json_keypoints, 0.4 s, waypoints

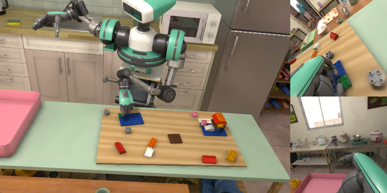R 388 -426 1225, 77 -11 -63, 6 -97 24, 96, tips 15 -12 123, 21 106 124, 4 106 125, -13 107 122, -28 104 102. L 420 -3 835, 0 1 -100, -91 -42 0, 9, tips 17 -30 106, 17 -65 108, 6 -43 74, -10 -40 66, -21 -39 60. Base. Camera 1468 273 1677, -83 -13 -55, -21 97 10
{"right": {"points": [295.5, -412.9, 1301.0, 384.0, -369.8, 1211.1, 391.3, -482.1, 1239.3], "thumb": [14.9, -12.0, 123.1], "index": [21.1, 105.6, 124.2], "middle": [3.9, 106.3, 125.3], "ring": [-12.6, 106.7, 121.6], "little": [-28.2, 104.4, 102.2]}, "left": {"points": [420.6, -4.3, 955.3, 406.8, -9.4, 835.3, 433.6, 2.9, 835.3], "thumb": [17.2, -29.7, 106.1], "index": [17.5, -64.9, 107.8], "middle": [6.2, -43.3, 74.0], "ring": [-10.0, -40.1, 66.2], "little": [-21.5, -39.0, 59.9]}, "base": [0.0, 0.0, 0.000]}

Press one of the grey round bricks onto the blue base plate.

{"right": {"points": [295.8, -412.7, 1300.8, 384.3, -369.6, 1210.9, 391.6, -481.9, 1239.2]}, "left": {"points": [421.8, -4.4, 965.0, 407.8, -9.6, 845.0, 434.9, 2.8, 845.0], "thumb": [17.2, -29.5, 106.1], "index": [17.2, -65.2, 107.9], "middle": [6.0, -43.6, 73.8], "ring": [-10.0, -40.2, 66.2], "little": [-20.9, -39.1, 59.5]}}
